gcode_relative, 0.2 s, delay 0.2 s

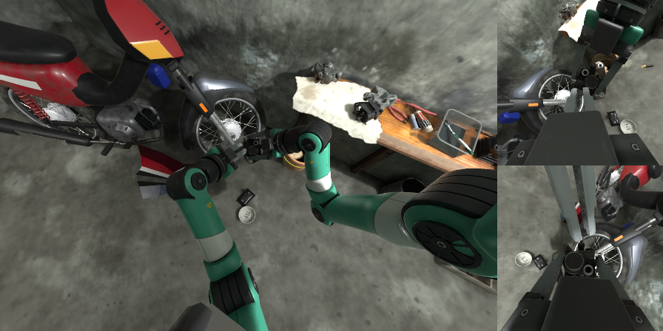R 361 -285 53, 66 8 -74, 56 -72 42, 61. L 376 -244 99, 0 -76 -64, -90 28 -32, 11. Base. Camera 228 -48 578, 19 -31 -93, -86 -51 0

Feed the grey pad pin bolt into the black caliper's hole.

T1 G91 G1 X0.0 Y0.0 Z0.0 A0.0 B0.0 C0.0 S51.0
T2 G91 G1 X0.3 Y-0.4 Z-1.7 A0.0 B0.0 C0.0 S0.4
